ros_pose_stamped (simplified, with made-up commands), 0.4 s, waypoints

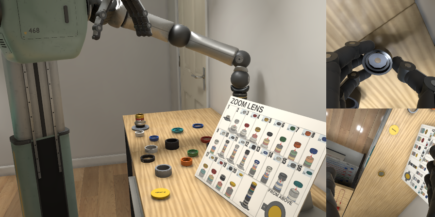R 516 45 1347, 0 0 -100, 0 100 0, 126, tips 0 -75 145, 23 74 147, 0 74 147, -23 74 147. L 428 654 897, -1 0 -100, 93 37 -1, 36, tips 0 23 144, 23 -17 145, 0 -31 147, -23 -20 146. Base. Camera 1297 -456 1363, -76 61 -24, 64 77 -5
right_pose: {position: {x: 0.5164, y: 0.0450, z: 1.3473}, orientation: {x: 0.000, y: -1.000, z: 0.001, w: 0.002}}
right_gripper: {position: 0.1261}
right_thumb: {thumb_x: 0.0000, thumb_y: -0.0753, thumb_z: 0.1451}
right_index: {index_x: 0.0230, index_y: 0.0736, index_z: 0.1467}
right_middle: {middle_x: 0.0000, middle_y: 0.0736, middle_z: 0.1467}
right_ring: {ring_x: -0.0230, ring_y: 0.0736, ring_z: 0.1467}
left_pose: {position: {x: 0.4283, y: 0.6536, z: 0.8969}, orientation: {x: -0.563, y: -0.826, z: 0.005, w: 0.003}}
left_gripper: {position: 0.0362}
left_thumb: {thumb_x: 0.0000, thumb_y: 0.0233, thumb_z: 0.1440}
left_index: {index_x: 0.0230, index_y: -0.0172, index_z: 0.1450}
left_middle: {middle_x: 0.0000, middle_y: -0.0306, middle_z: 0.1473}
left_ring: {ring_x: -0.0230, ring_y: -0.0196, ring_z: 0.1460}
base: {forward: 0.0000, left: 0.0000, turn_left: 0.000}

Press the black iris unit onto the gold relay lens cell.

right_pose: {position: {x: 0.5137, y: 0.0453, z: 1.3484}, orientation: {x: 0.000, y: -1.000, z: 0.000, w: 0.001}}
left_pose: {position: {x: 0.3087, y: 0.6476, z: 0.9603}, orientation: {x: -0.563, y: -0.826, z: 0.003, w: -0.001}}
left_gripper: {position: 0.0211}
left_thumb: {thumb_x: 0.0000, thumb_y: 0.0012, thumb_z: 0.1350}
left_index: {index_x: 0.0230, index_y: -0.0111, index_z: 0.1430}
left_middle: {middle_x: 0.0000, middle_y: -0.0074, middle_z: 0.1407}
left_ring: {ring_x: -0.0230, ring_y: -0.0082, ring_z: 0.1421}
